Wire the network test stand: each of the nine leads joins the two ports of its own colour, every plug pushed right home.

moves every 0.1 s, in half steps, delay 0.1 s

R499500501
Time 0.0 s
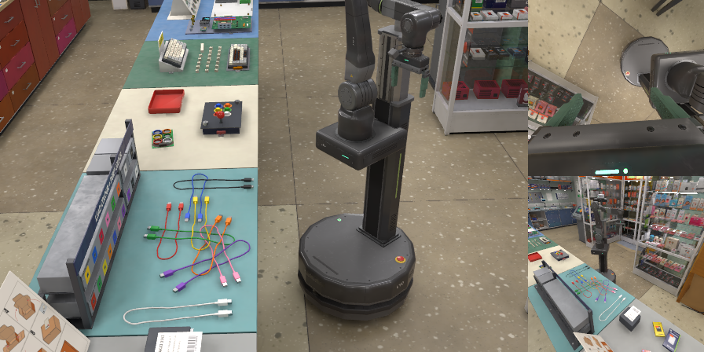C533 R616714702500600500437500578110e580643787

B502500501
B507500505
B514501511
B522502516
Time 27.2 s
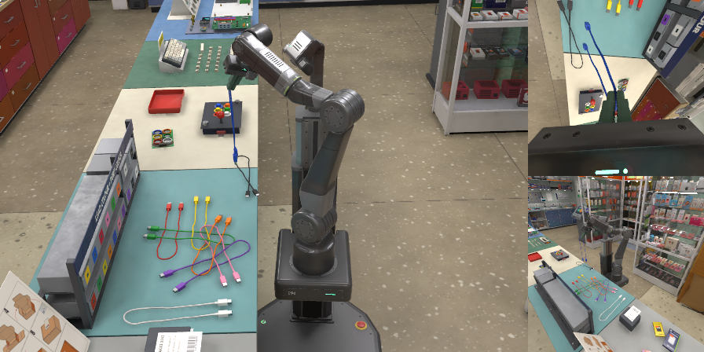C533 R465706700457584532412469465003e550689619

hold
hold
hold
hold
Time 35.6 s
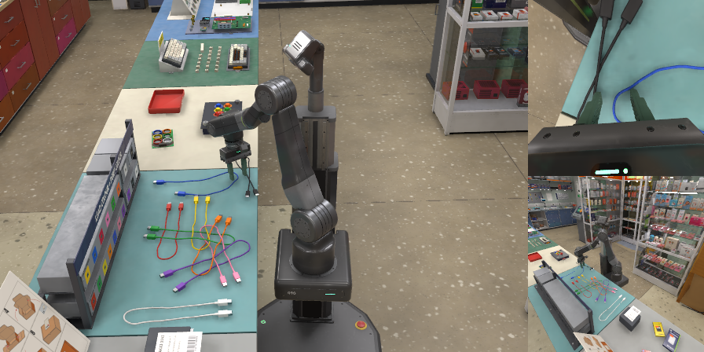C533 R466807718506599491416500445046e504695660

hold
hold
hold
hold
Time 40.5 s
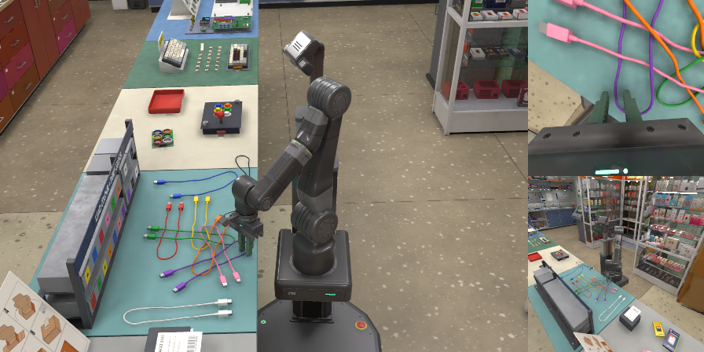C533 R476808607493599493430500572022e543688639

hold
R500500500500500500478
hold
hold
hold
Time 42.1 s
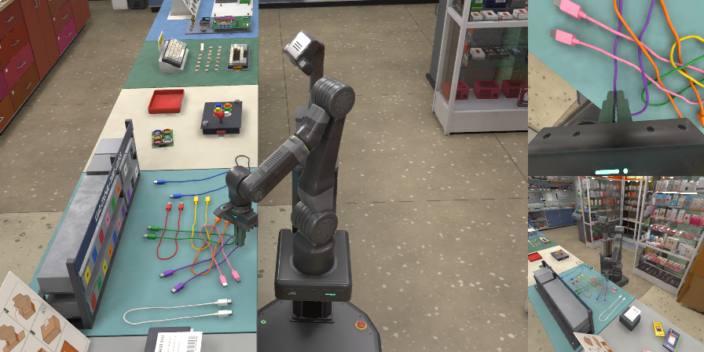C533 R470798609494599492422500563003e547688639

R457416509501478504500
R456402507499478508500
R456392501499478510500
R458388495498480514500
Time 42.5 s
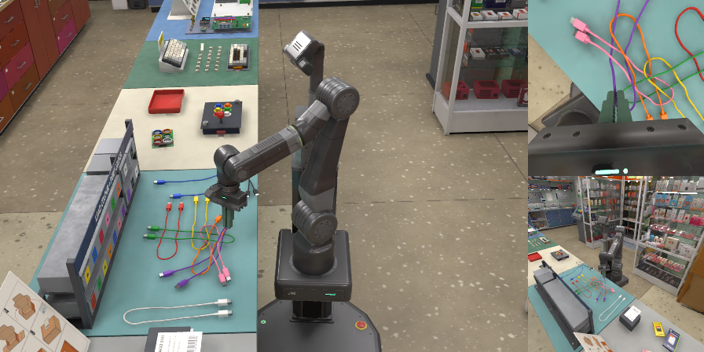C533 R461778611491599490413497549003e550689640

R462388488496482518500
R468386481495486522500
R473384474495488523500
R477384467491492527500
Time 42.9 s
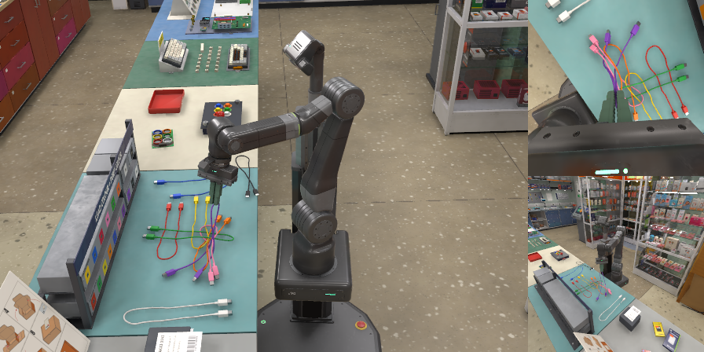C533 R453754608479597486409486538003e554690642

R481384460488496530500
R485382455486498531500
R487384454484498531500
R489394455485500529500
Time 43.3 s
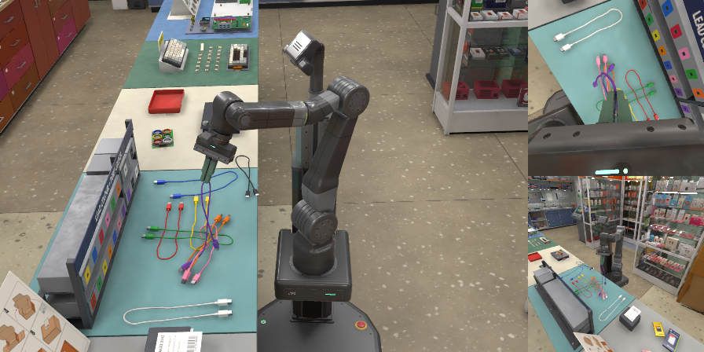C533 R449729600460589477412470537003e558691647

R492404460485500527500
R492416466486498525500
R493426470487498521500
R493438475491500516500
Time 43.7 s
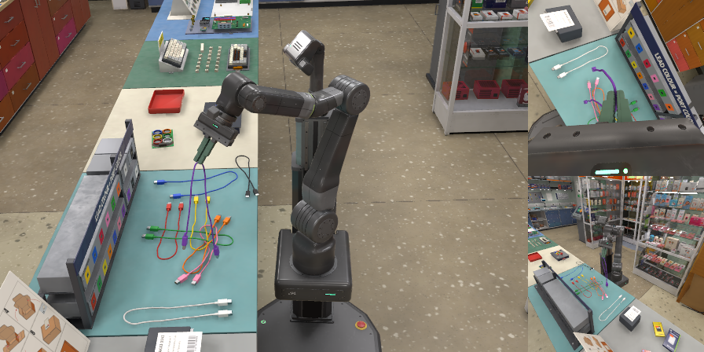C533 R447710592444577468419458540003e558692651

R494450479492500512500
R495464484494498511500
R497474489495498509500
R500486494
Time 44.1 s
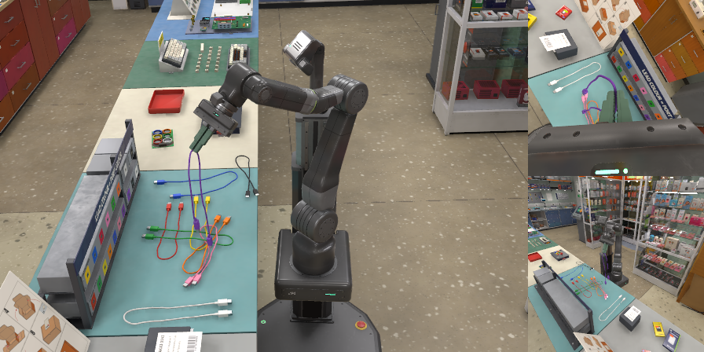C533 R446700588438570464422453542003e557692652

hold
hold
R501500498
R501500498
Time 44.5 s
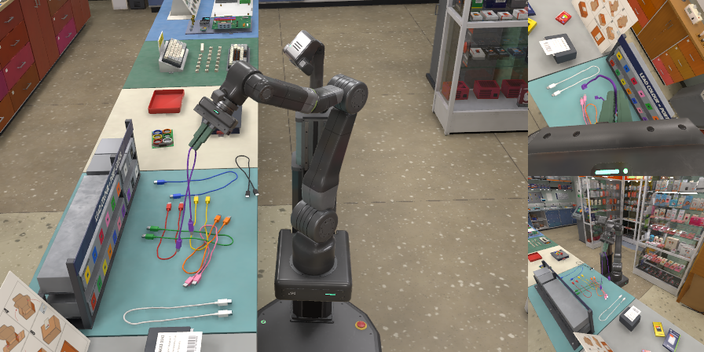C533 R446699588437569463423453543003e557692652

hold
hold
hold
hold
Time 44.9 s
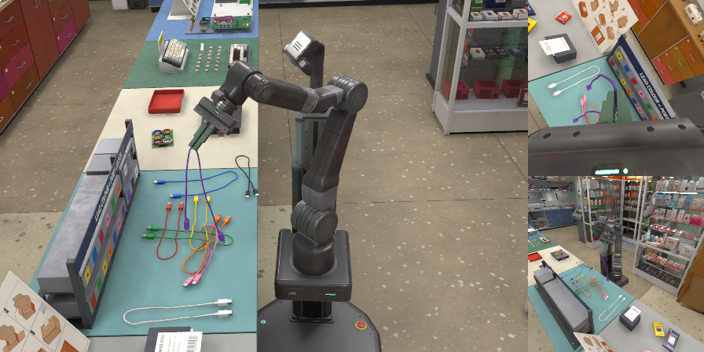C533 R446699588438569463423453543003e557692652

hold
hold
hold
hold
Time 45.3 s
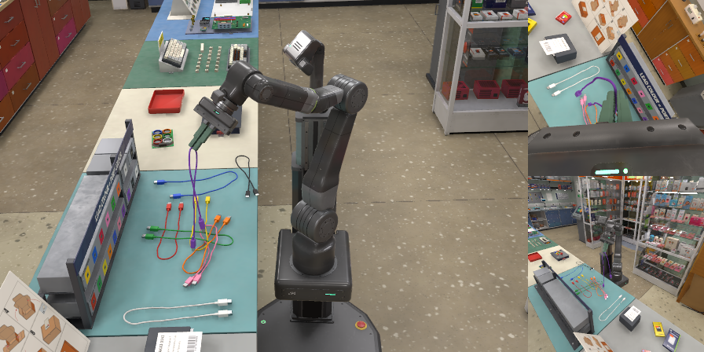C533 R446699588438569464423453543003e557692652

hold
hold
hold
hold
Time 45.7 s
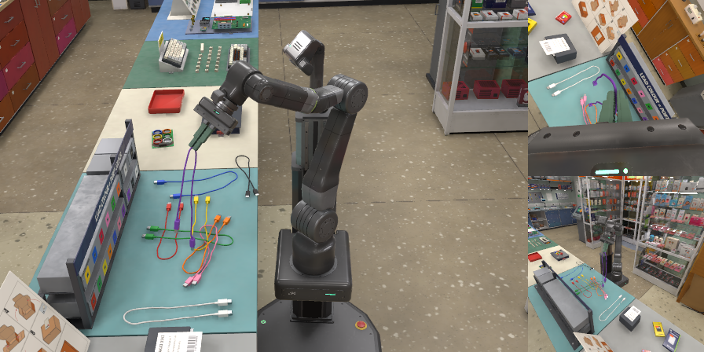C533 R446699588438569464423453543003e557692652

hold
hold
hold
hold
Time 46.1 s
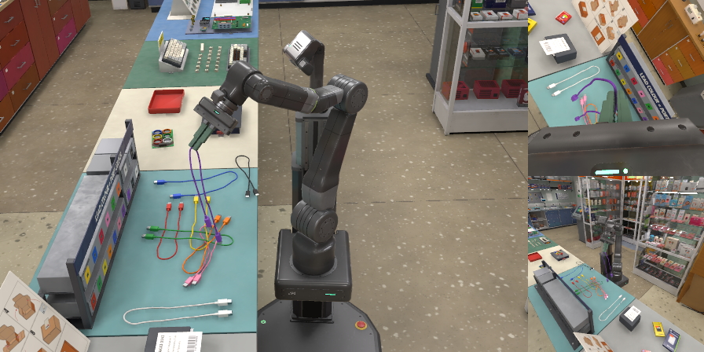C533 R446699588438569464423453543003e557692652

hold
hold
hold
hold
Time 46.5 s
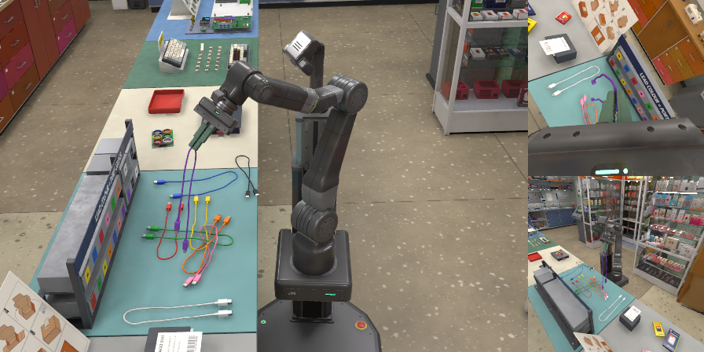C533 R446699588438569464423453543003e557692652

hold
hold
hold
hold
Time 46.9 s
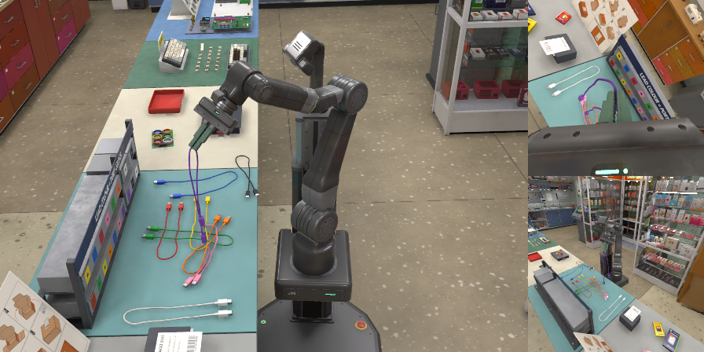C533 R446699588438569464423453543003e557692652

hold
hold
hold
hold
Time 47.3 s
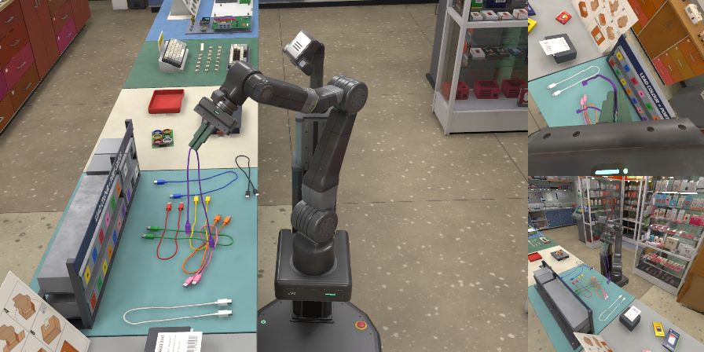C533 R446699588438569463423453543003e557692652

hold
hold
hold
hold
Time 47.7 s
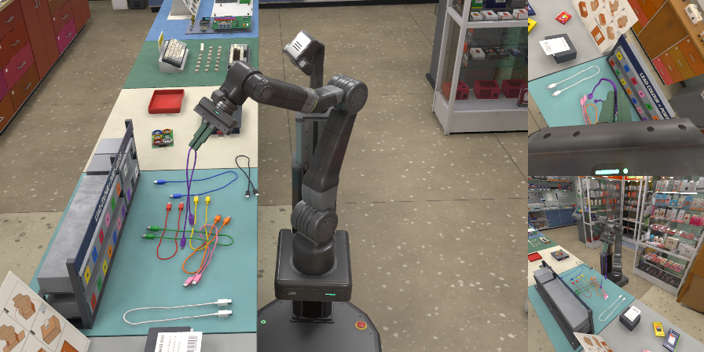C533 R446699588438569464423453543003e557692652

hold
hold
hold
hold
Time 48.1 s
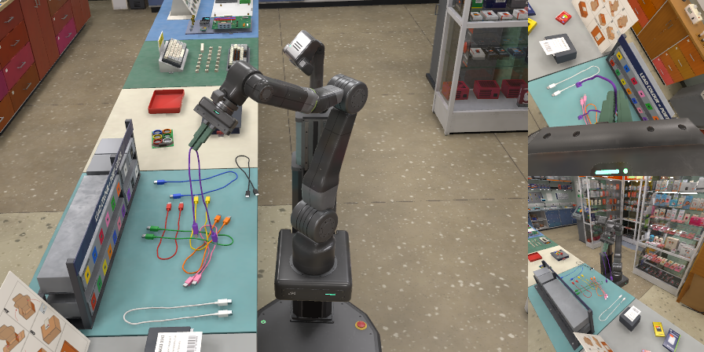C533 R446699588438569463423453543003e557692652

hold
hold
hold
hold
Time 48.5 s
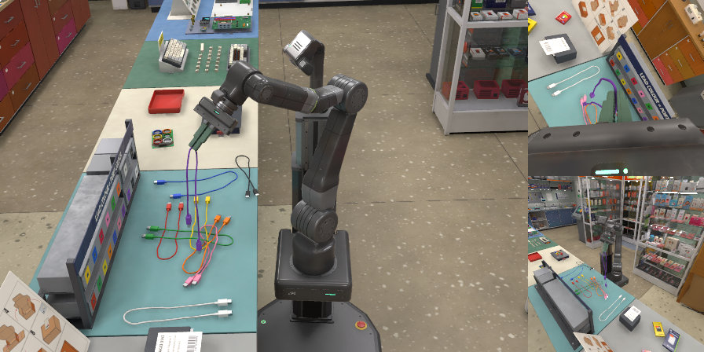C533 R446699588438569464423453543003e557692652

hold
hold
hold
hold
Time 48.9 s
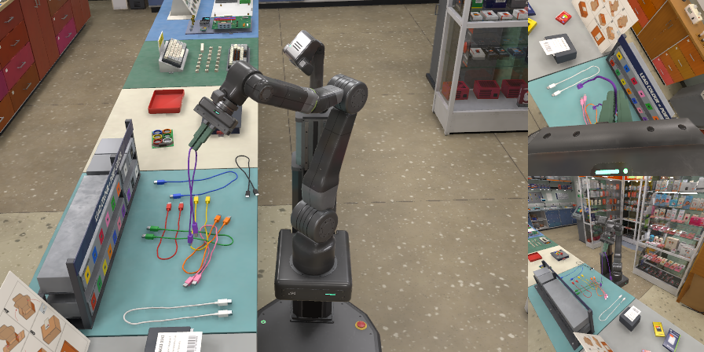C533 R446699588438569463423453543003e557692652

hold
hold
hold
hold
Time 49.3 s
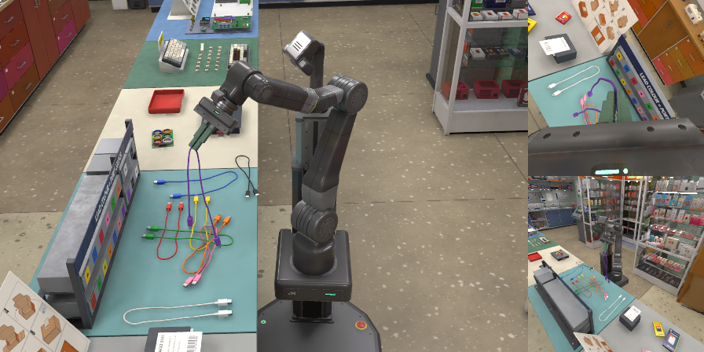C533 R446699588438569464423453543003e557692652

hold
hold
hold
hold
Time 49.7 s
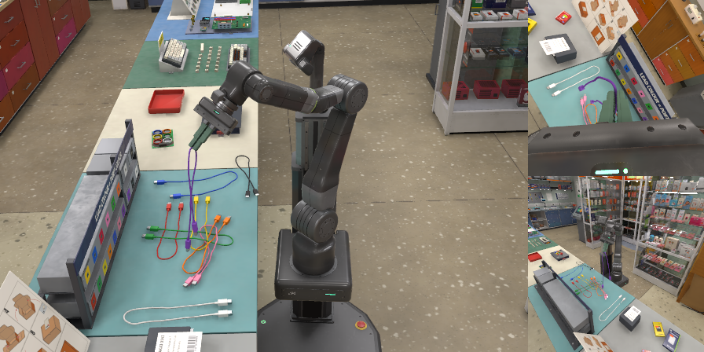C533 R446699588438569463423453543003e557692652

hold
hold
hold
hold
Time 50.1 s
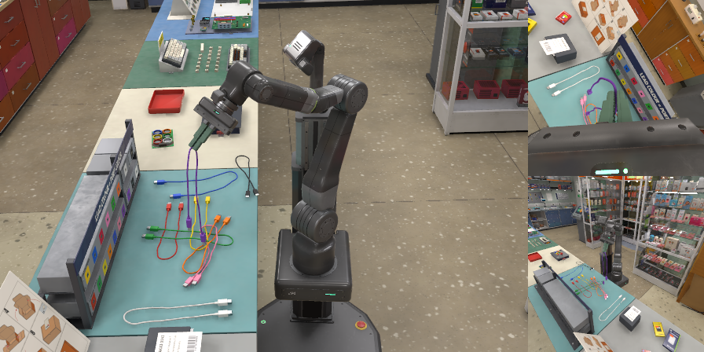C533 R446699588438569464423453543003e557692652

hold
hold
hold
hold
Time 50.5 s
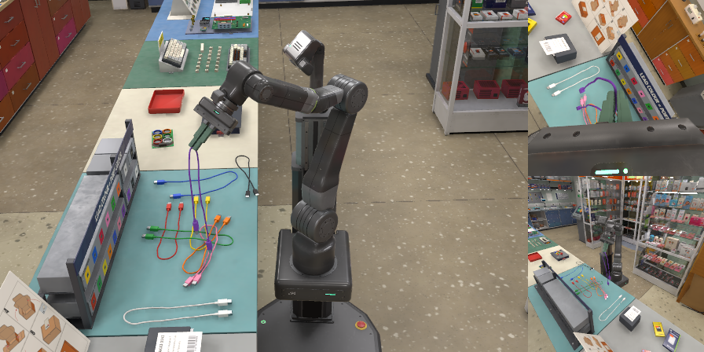C533 R446699588438569463423453543003e557692652

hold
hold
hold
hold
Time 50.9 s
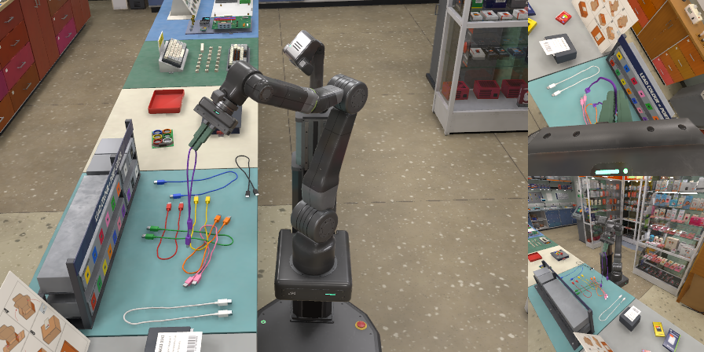C533 R446699588438569464423453543003e557692652

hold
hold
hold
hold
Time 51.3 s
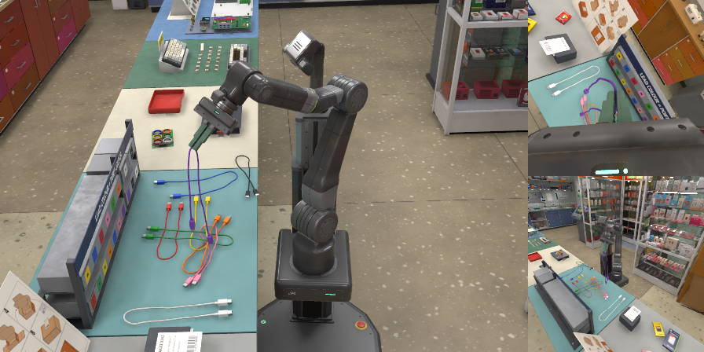C533 R446699588438569464423453543003e557692652

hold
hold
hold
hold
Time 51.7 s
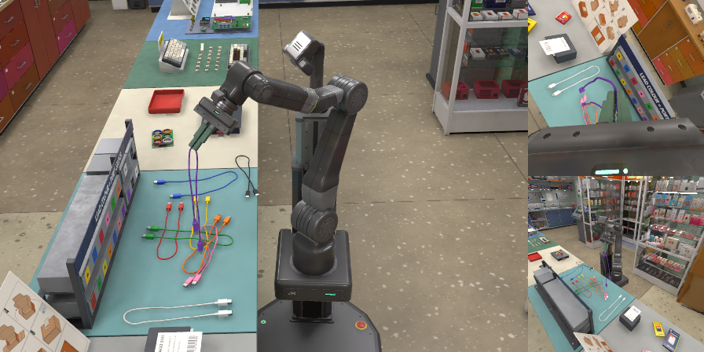C533 R446699588438569463423453543003e557692652

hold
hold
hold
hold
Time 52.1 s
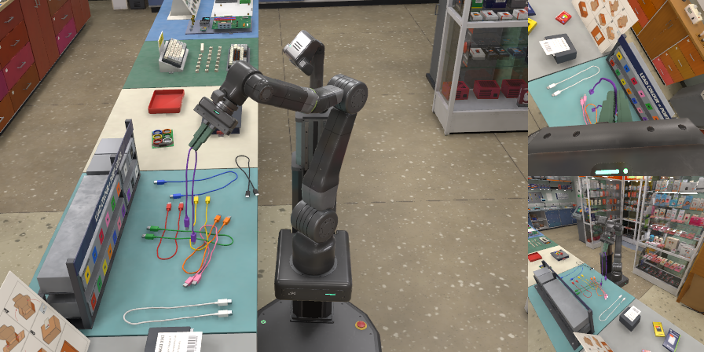C533 R446699588438569464423453543003e557692652

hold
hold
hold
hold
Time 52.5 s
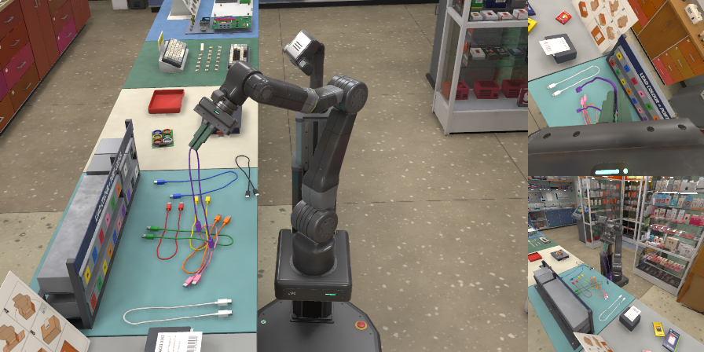C533 R446699588438569463423453543003e557692652

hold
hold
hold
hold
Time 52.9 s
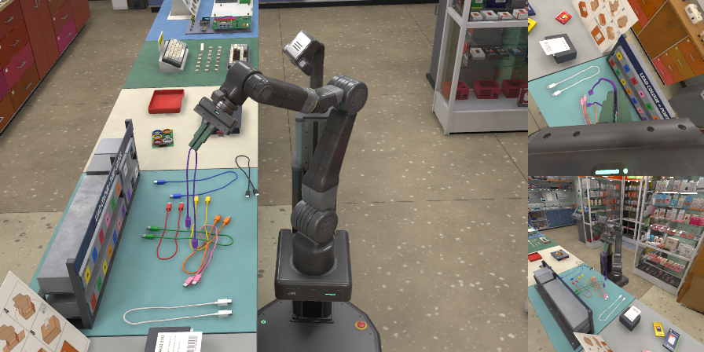C533 R446699588438569464423453543003e557692652

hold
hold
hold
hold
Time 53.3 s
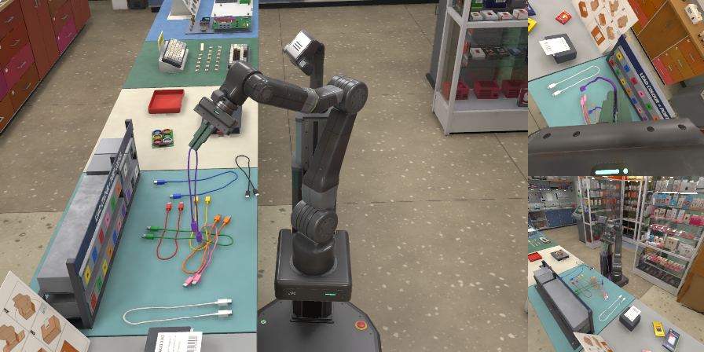C533 R446699588438569464423453543003e557692652

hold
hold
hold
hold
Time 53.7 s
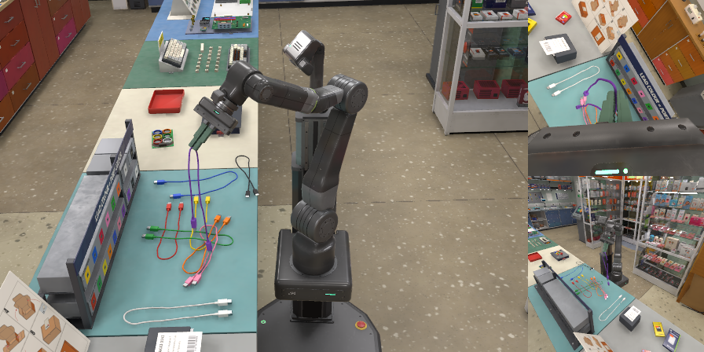C533 R446699588438569464423453543003e557692652

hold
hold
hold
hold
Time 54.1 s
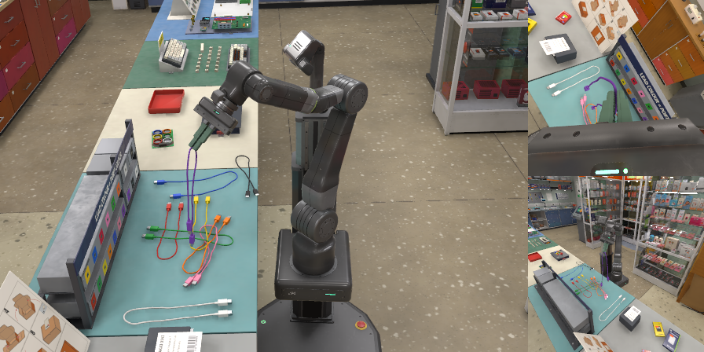C533 R446699588438569464423453543003e557692652

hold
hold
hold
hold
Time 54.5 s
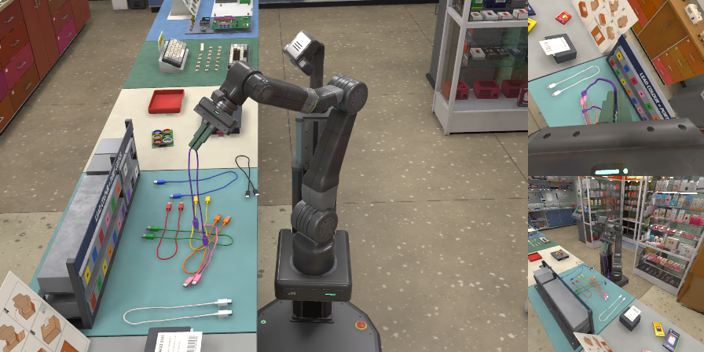C533 R446699588438569464423453543003e557692652

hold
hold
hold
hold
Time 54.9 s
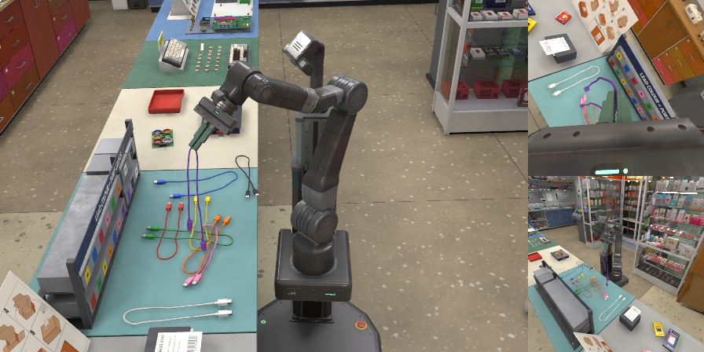C533 R446699588438569464423453543003e557692652

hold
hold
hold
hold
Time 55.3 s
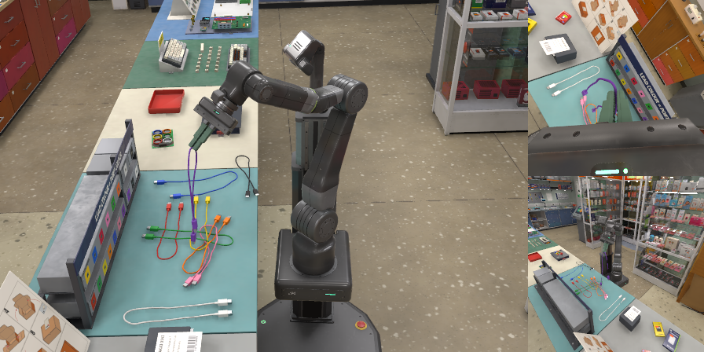C533 R446699588438569464423453543003e557692652

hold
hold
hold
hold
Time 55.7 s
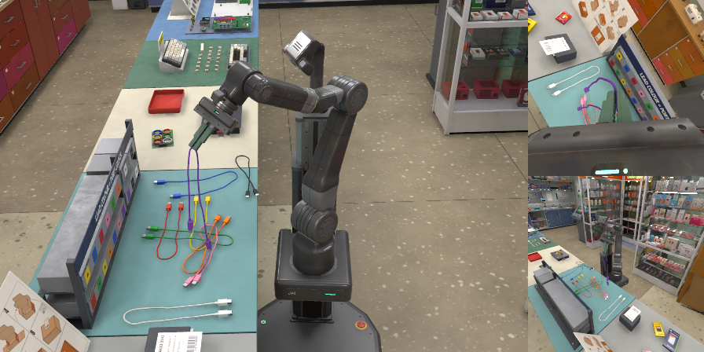C533 R446699588438569464423453543003e557692652

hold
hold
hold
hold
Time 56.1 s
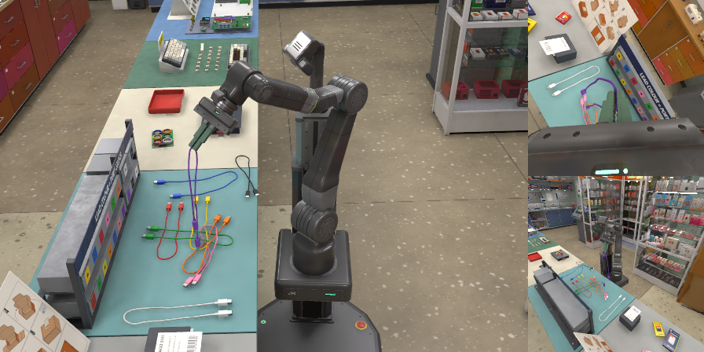C533 R446699588438569464423453543003e557692652

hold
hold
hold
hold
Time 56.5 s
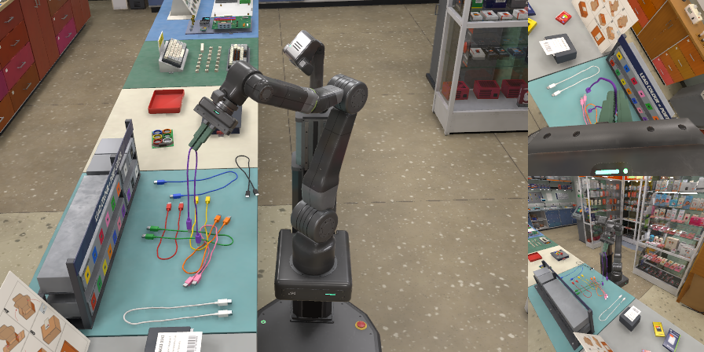C533 R446699588438569464423453543003e557692652

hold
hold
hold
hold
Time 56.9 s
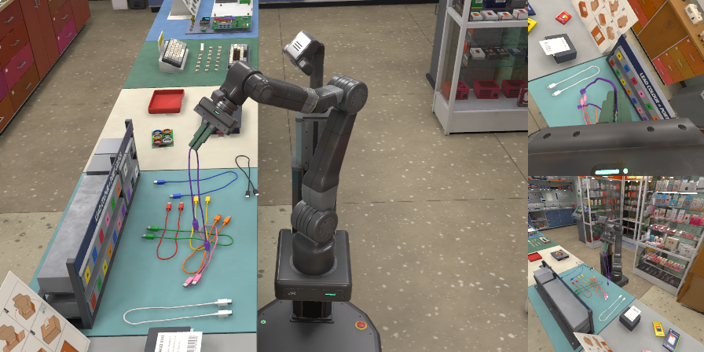C533 R446699588438569463423453543003e557692652

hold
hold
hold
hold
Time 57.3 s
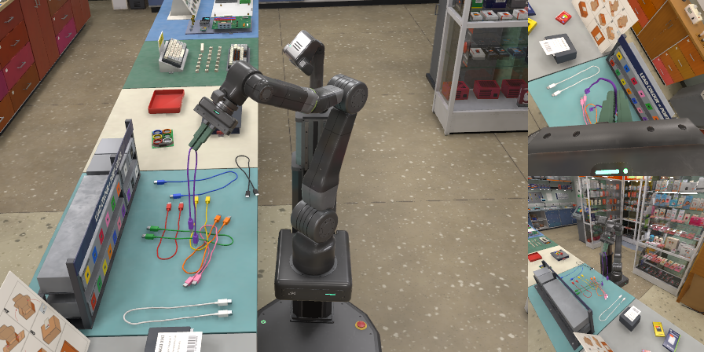C533 R446699588438569464423453543003e557692652

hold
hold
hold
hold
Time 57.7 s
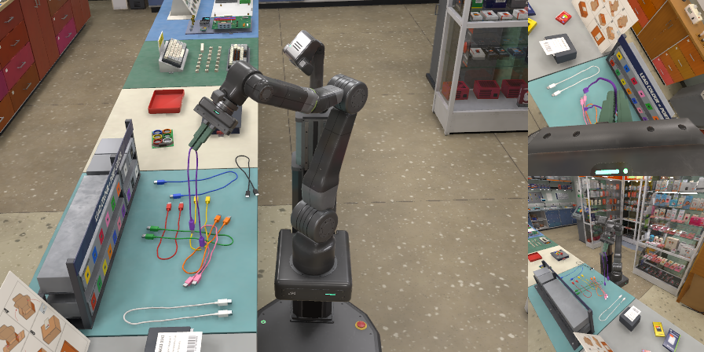C533 R446699588438569464423453543003e557692652

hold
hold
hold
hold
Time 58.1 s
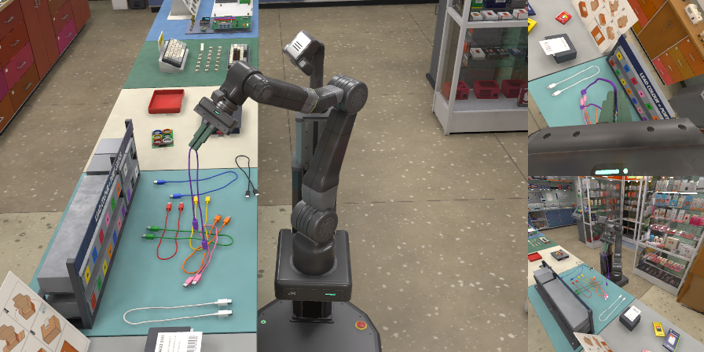C533 R446699588438569463423453543003e557692652

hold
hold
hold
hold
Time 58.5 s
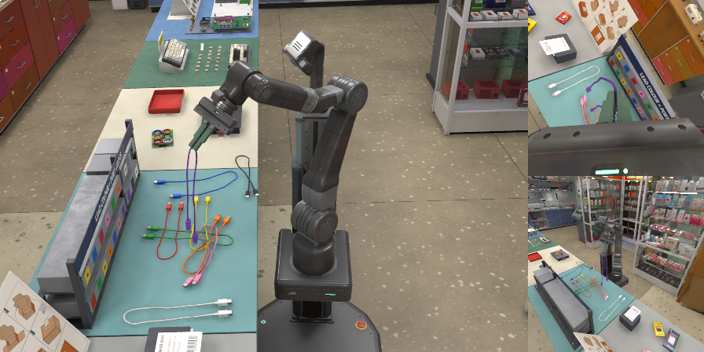C533 R446699588438569464423453543003e557692652

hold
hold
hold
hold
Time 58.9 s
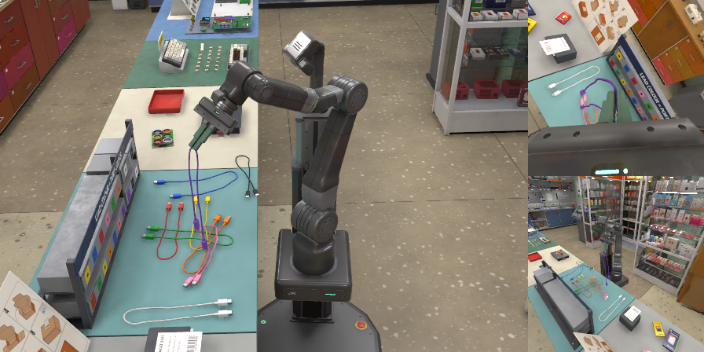C533 R446699588438569463423453543003e557692652

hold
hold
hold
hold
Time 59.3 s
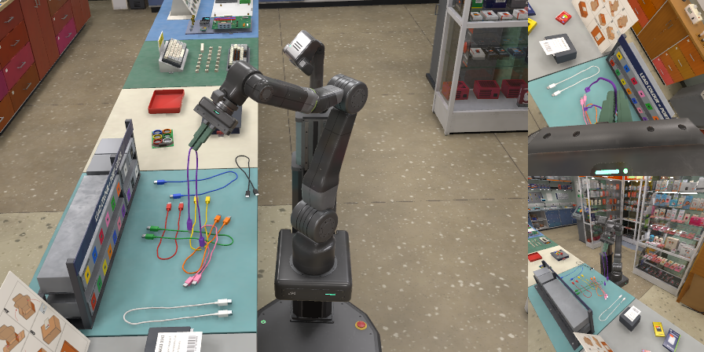C533 R446699588438569464423453543003e557692652

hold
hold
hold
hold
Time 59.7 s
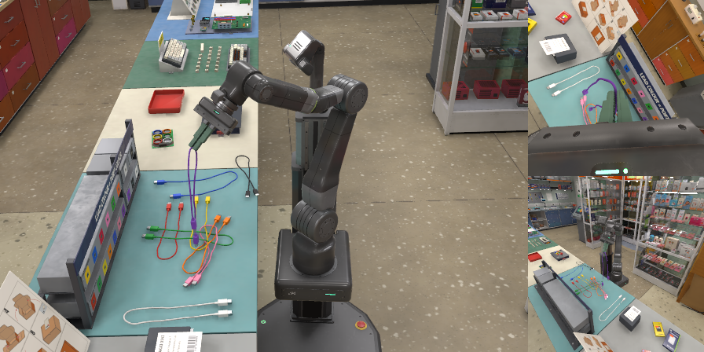C533 R446699588438569464423453543003e557692652

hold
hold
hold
R502500494496504499500
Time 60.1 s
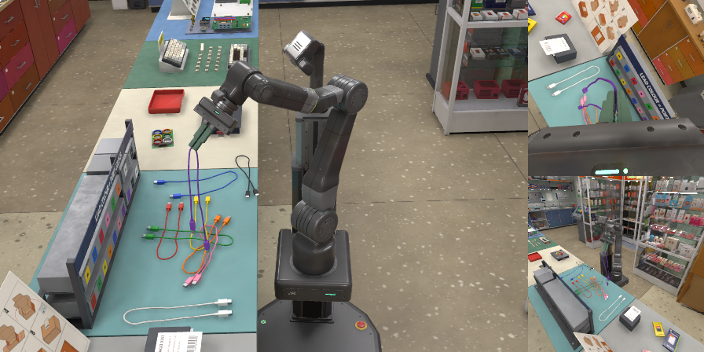C533 R446699588438569463423453543003e557692652

R505502491493508496500
R509504486488512492500
R512506483484514491500
R514506477480518489500
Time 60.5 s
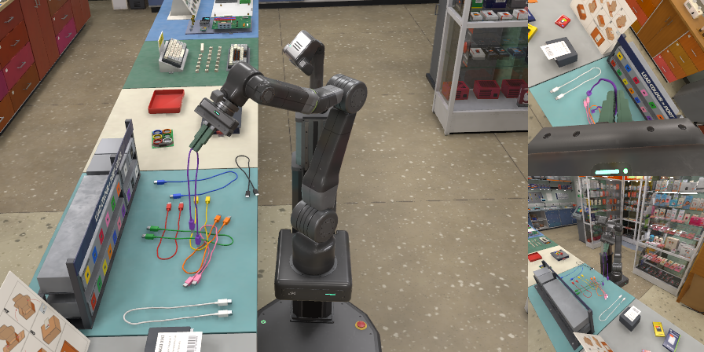C533 R447699586438569463424459551003e556692653

R514508475477522486500
R518510470474528481500
R522512465469532478500
R524512459466536476500
